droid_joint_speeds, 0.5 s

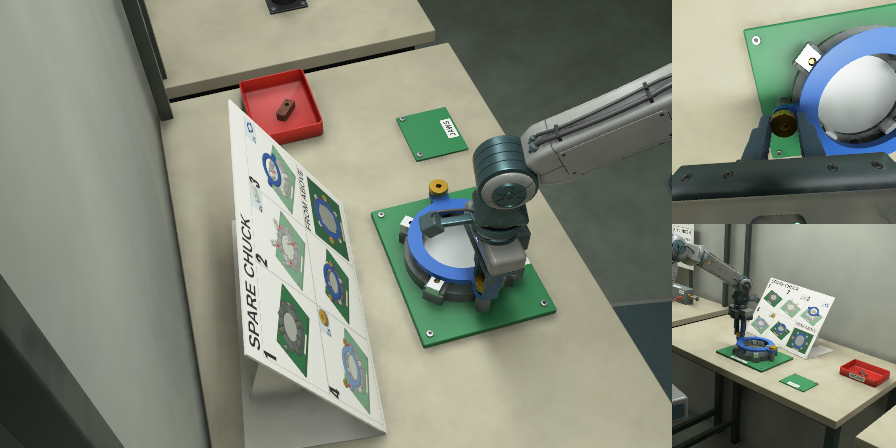R joints -46 38 -42 94 29 59 168, 574 158 80, 0 0 -100, 13 -99 0, 28. Torso joints 482. Base. Camera 781 742 938, 0 -64 -77, -100 8 -6

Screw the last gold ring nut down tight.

[0.07, -0.03, 0.10, -0.01, -0.07, -0.02, -0.34, 0.61, 0.000, 0.000, 0.000, 0.000]
